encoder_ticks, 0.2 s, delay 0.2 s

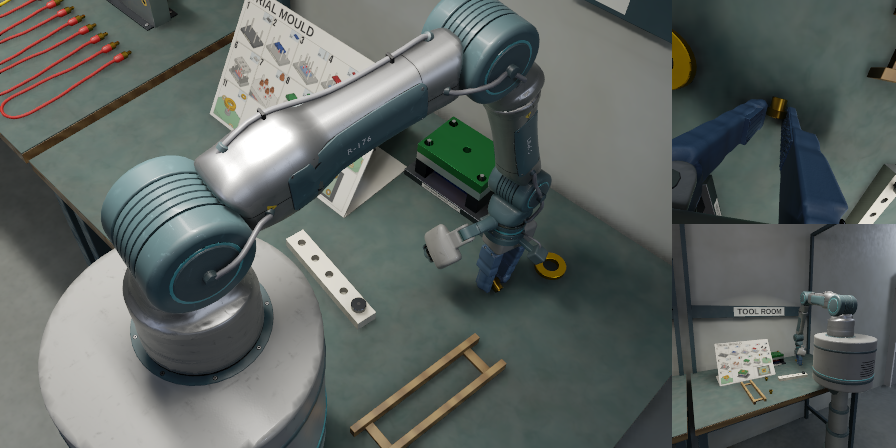R joints 10 76 86 -6 25 -81, 554 -100 14, -13 -2 -99, -97 23 12, 23. Torso joints 438. Base. Camera -178 -449 1156, 43 44 -79, 71 -70 0
2158,2912,3021,1980,2338,1128,23,438,0,0,2048

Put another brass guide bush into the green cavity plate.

2159,2905,3029,1991,2334,1117,17,438,0,0,2048
